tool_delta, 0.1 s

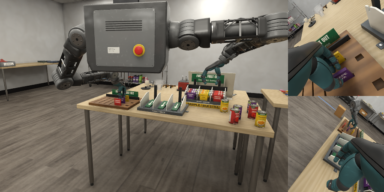R 407 195 1146, 0 100 0, -94 0 35, 49, tips 15 15 124, 21 79 126, 4 79 125, -13 79 122. L -171 363 1444, 0 100 0, -39 0 -92, 22, tips 15 -28 124, 24 -65 125, 6 -65 125, -10 -40 66. Base. Camera 431, 0 24 97, 100 0 0

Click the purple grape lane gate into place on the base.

R500500500500500500501t500500500i500500500m500500500r500500500 L500500513500500500501t500500500i500500500m500500500r500500500
